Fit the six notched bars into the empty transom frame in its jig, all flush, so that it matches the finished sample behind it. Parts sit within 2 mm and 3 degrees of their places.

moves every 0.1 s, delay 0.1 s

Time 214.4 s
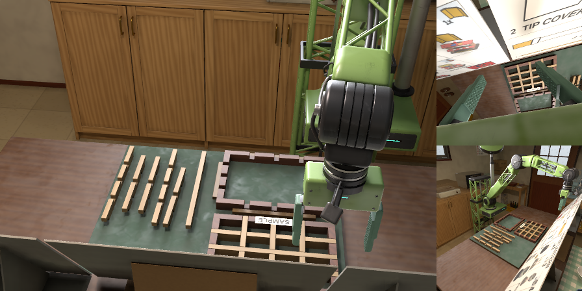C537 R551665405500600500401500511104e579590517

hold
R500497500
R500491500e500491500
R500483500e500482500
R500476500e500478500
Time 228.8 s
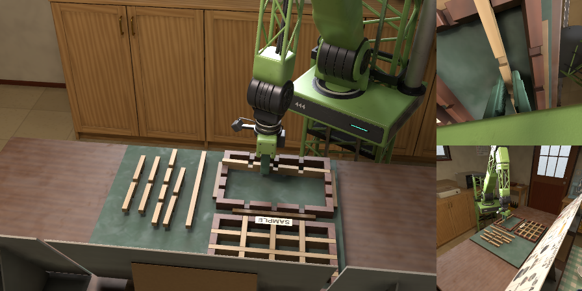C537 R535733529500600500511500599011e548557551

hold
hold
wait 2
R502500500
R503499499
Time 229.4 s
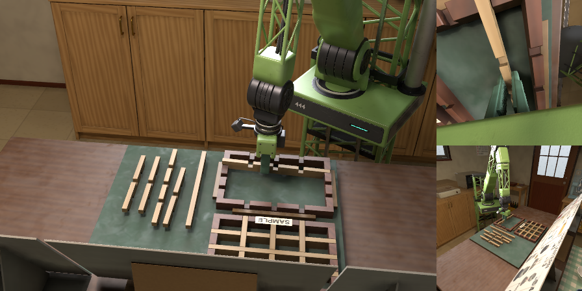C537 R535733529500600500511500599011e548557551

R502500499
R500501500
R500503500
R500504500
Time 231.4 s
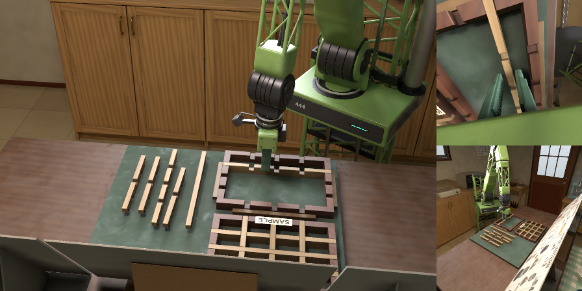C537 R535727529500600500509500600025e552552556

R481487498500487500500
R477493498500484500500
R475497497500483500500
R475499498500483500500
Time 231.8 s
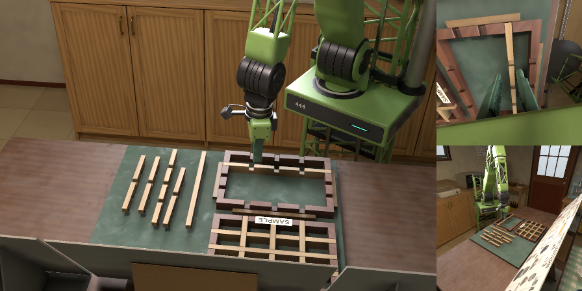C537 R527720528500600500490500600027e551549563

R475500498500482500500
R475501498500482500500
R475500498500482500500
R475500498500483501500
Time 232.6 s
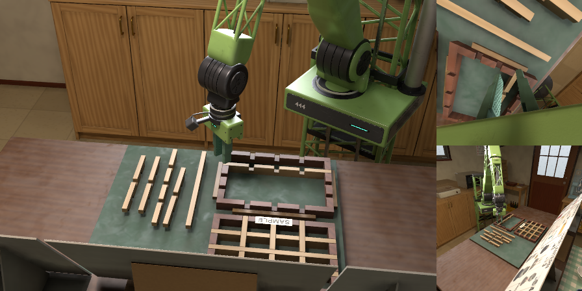C537 R505720526500600500440500580027e539553565

R475500497500483500500
R475500498500482501500
R476501498500482501500
R476500498500483500500
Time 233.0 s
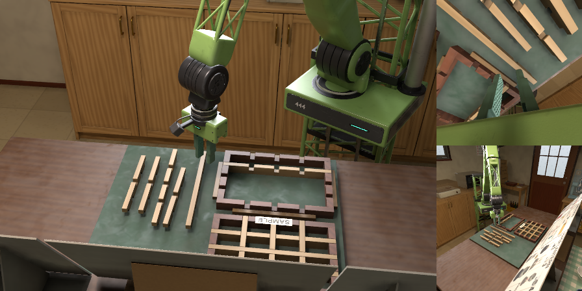C537 R494720525500600500421500561027e533555565

R475500498500483500500
R475500498500483500500
R476500497500482500500
R475501498500483500500
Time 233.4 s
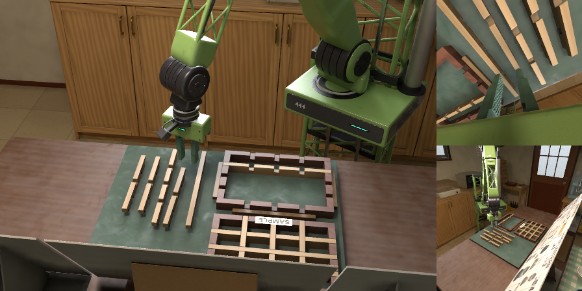C537 R484720524500600500408500538027e527558565

R478504498500485501500
R483507498500488501500
R488510499500492500500
R492512500500495500500
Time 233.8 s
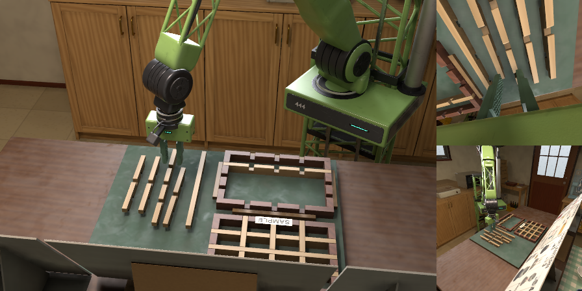C537 R474721523500600500401500516027e522562565

R496510499499497500500
R499507499
hold
R500502500
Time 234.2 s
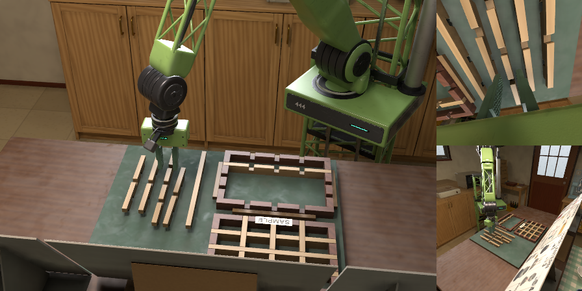C537 R472726523500600499401501511027e518565563

hold
hold
R500503497
R500506495
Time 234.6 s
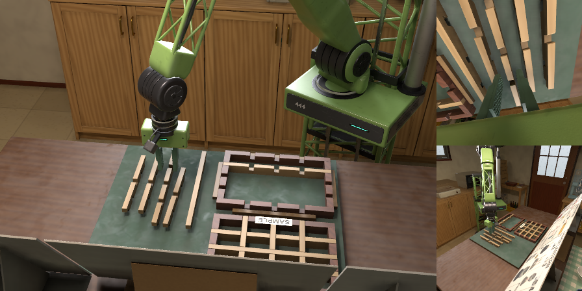C537 R472726523500600499401500511027e518565563

R500510496
R500511499
R500512500
R500512500
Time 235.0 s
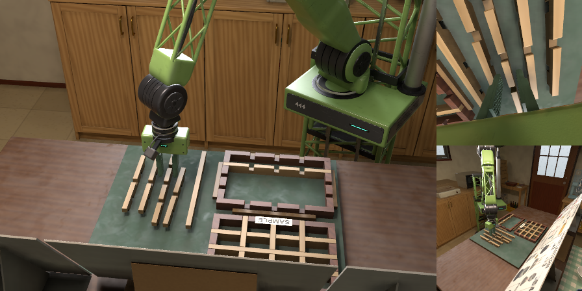C537 R472731521500600500401500511027e516567560

R500510500
R500506500
R500502500
hold
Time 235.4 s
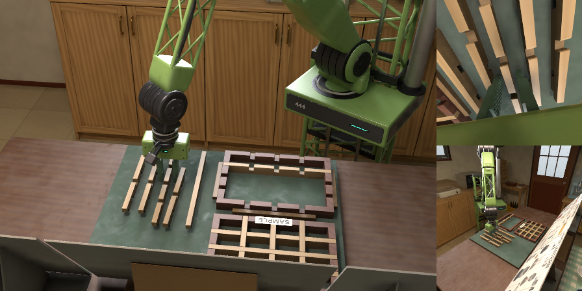C537 R472734521500600499401500511027e514570558

R500500500501499500473
hold
R500500500500500500500
hold
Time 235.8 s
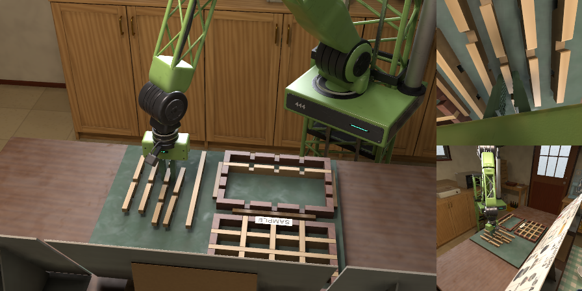C537 R472734521500600500400500510012e514570558

hold
hold
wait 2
R500493500
R500485500
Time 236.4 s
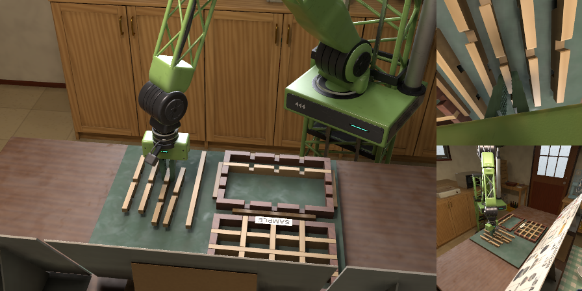C537 R472734521500600500401500510011e514570558

R500476500
R501472500500501500500
R506475499500504500500
R512483497500507500500
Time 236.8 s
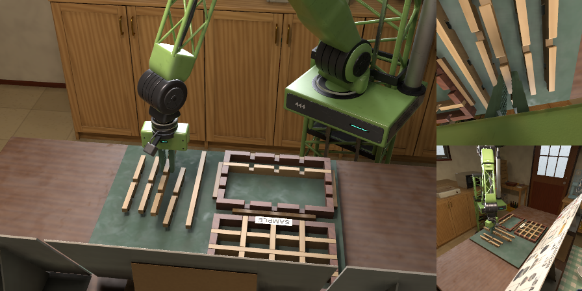C537 R472725521500600500401500511011e519564563

R518491495500511500500
R525495494500514500500
R530499493500517500500
R531500493500518500500
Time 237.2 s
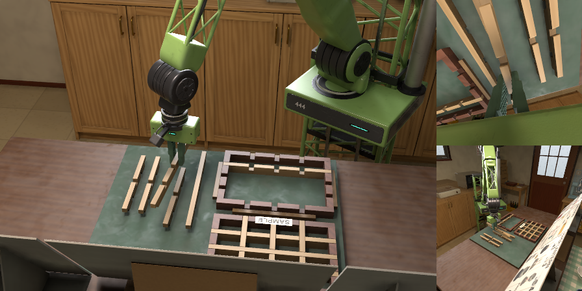C537 R480720520500600500404500526011e526560563

R531499493500518499500
R531500493500518499500
R531500493500518500500
R531500493500518500500
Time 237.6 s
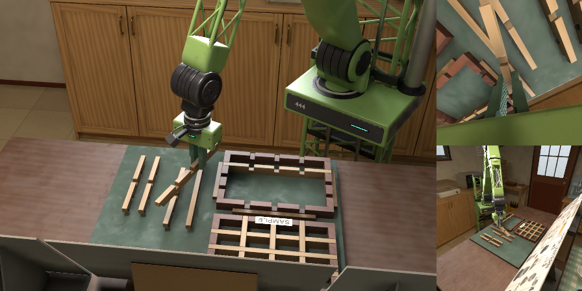C537 R494720517500600500415500552011e534558561

R531500493500518500500
R531500492500518500500
R531499493500518499500
R531500493500518499500
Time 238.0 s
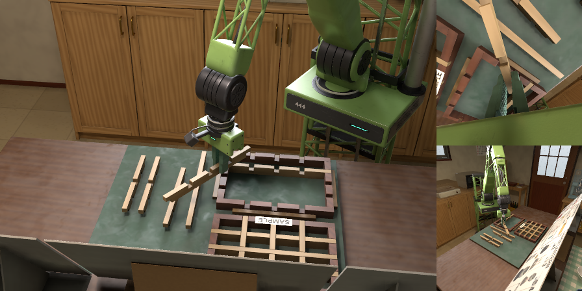C537 R507720513500600500432500574011e542556558

R531500493500518500500
R531500493500518500500
R531499493500518500500
R531500493500518499500
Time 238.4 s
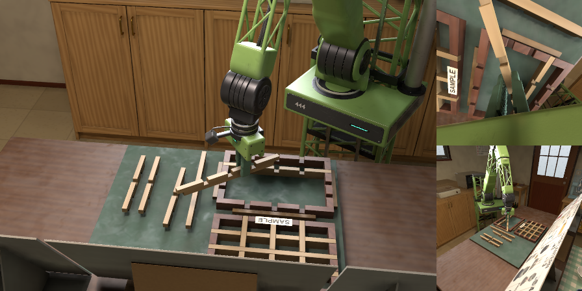C537 R521720510500600500455500589011e550554555

R531500493500518499500
R531500493500518500500
R531500493500517500500
R530500493500517500500
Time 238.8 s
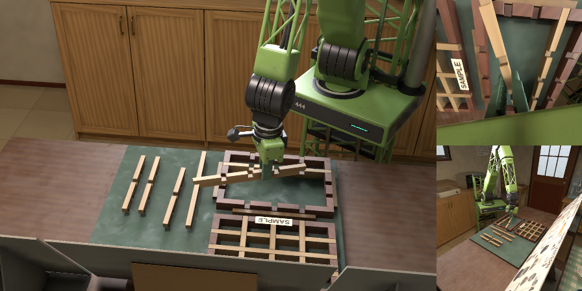C537 R535720507500600500482500598011e558553552

R526503494500515500500
R522507495500513500500
R515511496500509499500
R509512497500505499500
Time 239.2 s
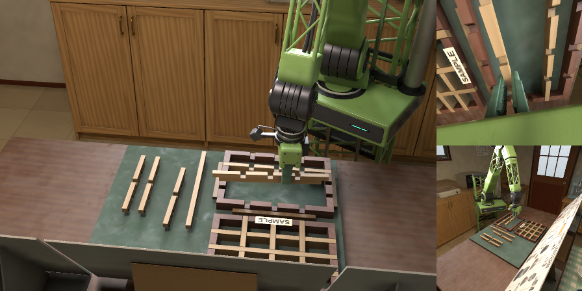C537 R546721505500600500505500600011e565553549

R505510499499503500500
R503507500
R501504500
hold
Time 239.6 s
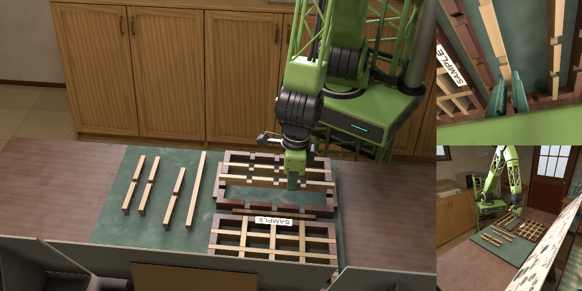C537 R549726504500600500510500599011e565555545

hold
hold
R499502500
R499504499
